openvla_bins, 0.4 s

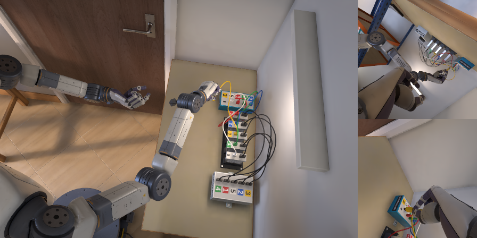R 156 -98 1200, 57 31 76, 17 -95 27, 0, tips 15 42 124, 17 53 125, 7 45 65, -10 43 58, -22 41 53. L -139 -114 1130, 87 -49 0, -47 -83 30, 10, tips 15 -29 124, 15 -64 125, 6 -44 74, -10 -40 66, -21 -40 59. Base. Camera 2000, 4 -40 -91

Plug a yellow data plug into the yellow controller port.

138 162 114 128 134 141 0 128 128 128 128 128 128 128 128 128 128 128 128 128 128 128 128 128 128 128 128 128 26 128 128 128 128 128 128 128 128 128 128 128 128 128 128 128 133 112 142
